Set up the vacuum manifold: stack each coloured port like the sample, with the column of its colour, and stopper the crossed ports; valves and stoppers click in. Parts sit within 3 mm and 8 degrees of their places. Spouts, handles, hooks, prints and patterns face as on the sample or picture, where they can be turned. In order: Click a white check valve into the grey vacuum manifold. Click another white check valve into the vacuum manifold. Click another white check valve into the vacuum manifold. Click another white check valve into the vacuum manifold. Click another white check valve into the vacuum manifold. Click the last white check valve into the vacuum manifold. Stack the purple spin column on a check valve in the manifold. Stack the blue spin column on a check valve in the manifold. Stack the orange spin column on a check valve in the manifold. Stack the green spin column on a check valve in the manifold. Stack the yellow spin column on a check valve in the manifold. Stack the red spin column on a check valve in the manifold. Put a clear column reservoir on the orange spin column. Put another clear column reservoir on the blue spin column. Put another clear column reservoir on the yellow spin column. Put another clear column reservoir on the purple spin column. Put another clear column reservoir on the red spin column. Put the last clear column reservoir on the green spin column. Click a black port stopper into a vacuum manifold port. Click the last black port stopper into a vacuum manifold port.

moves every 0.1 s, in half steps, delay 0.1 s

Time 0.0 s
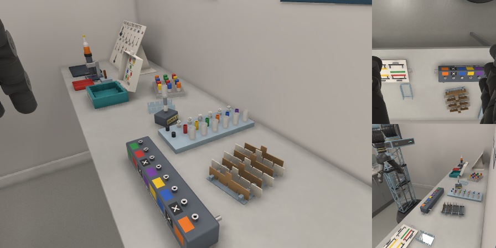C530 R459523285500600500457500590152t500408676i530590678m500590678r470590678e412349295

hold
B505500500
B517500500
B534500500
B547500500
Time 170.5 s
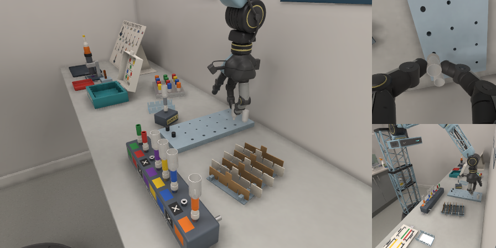C530 R540584427500600504477496597016t500479675i530615665m500518677r470615665e475427391

R424456448i500492505r500492505
R419460445i500492505r500492505
R417464443i500492505r500492505
R415466442i500492504r500492505
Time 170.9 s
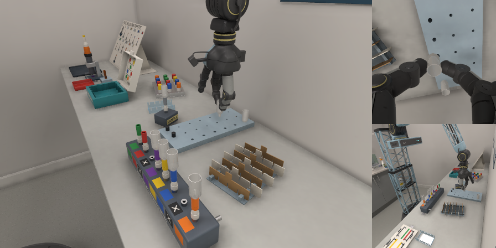C530 R524575416500600504477496597016t500479675i530606671m500518677r470605671e474408387

R415466442r500492504
R415466444
R415466442i500495502
R415468442r500498501
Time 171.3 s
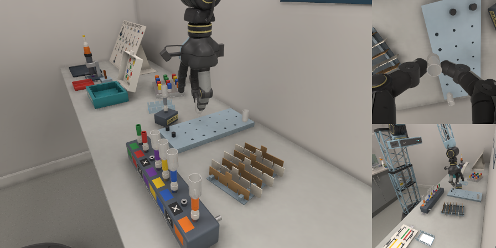C530 R507568404500600504477496597016t500479675i530598675m500518677r470596676e471393382

R415468442
R415470444
R413474442
R413480442
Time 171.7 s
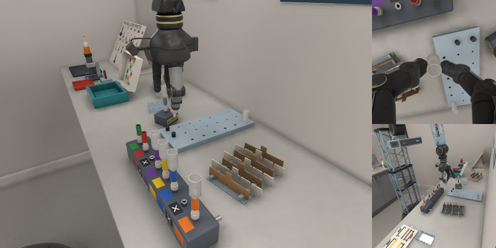C530 R489562392500600504477496597016t500479675i530595676m500518677r470595676e467381376

R420488447
R433496455
R452508468
R472516481
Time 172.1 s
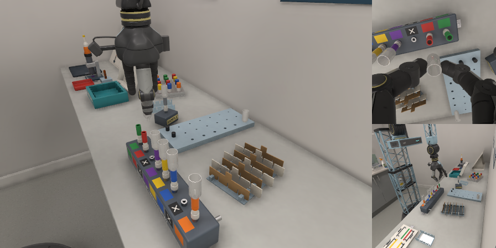C530 R474560382500600504477496597016t500479675i530595676m500518677r470595676e465375373

hold
R497506497
R500500500
hold
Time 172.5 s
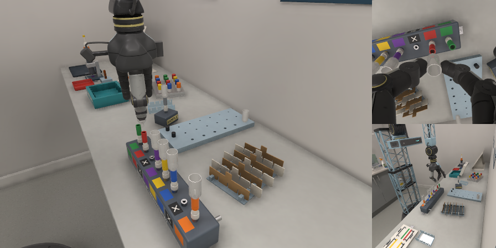C530 R471562380499600504477496597016t500479675i530595676m500518677r470595676e466377372

hold
hold
R502508500t500521491m500468484
R504518501t500523490m500466483
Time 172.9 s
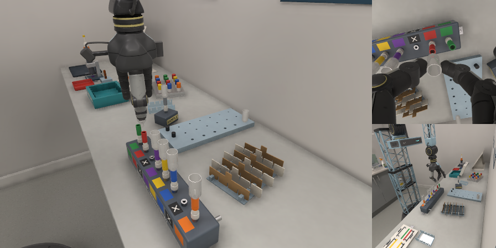C530 R471562380499600504477496597015t500479675i530595676m500518677r470595676e466377372

R504522501
R502518500t500522490
R500514500
R500514500t500521491m500468484
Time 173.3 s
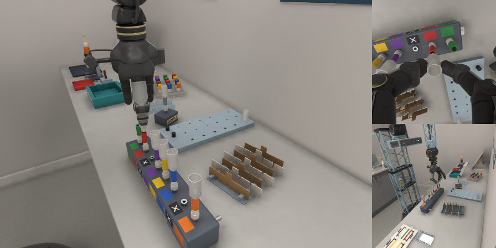C530 R472566380499600504477496597015t500480675i530595676m500518677r470595676e468381373

R500518500
R498520500
R498520500
R498518500
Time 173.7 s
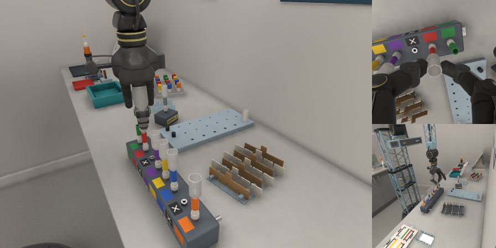C530 R472569380499600504477496597015t500480675i530595676m500518677r470595676e469384374

hold
hold
R500506500t500511496m500482493
R500502500t500500501m500499500
Rt500499500m500500501
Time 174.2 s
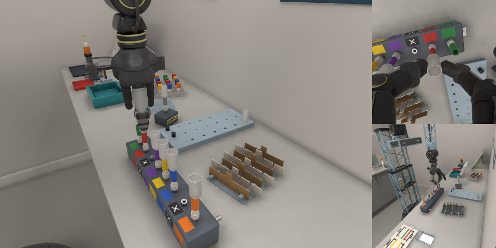C530 R472569380499600504477496597015t500480675i530595676m500518677r470595676e470385374

Rm500501500
Rt500499499
R500498500m500500499
R500478500t500497499m500502499
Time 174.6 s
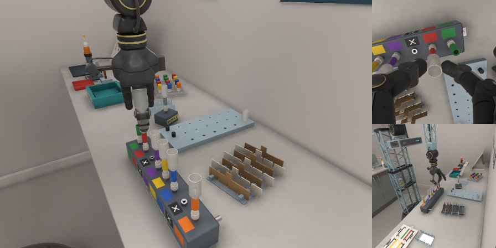C530 R472570380499600504477496597019t500478675i530595676m500520677r470595676e470385374

R501458502
R519458515t500498500
R540474528t500498501i500512494m500502501r500512494
R564492541502498500500i500520489m500502501r500519490
